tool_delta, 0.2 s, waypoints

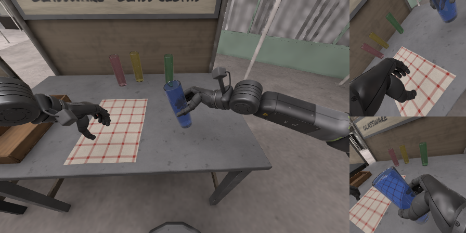R 14 310 362, -79 61 -7, -10 -1 99, 47, tips 15 8 124, 20 69 125, 4 71 126, -13 72 121, -28 65 110. L -262 346 283, 0 100 0, -34 0 -94, 50, tips 15 -14 124, 21 -79 126, 4 -80 125, -12 -80 122, -27 -82 109. Base. Head 0 36. Camera 472, 0 71 71, 100 0 0

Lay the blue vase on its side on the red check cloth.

R501500499500500500485t502531495i500482495m501489496r500498499l500499500 L500500500500500500499t500500500i500500500m500499500r500500500l499500500 B504558505
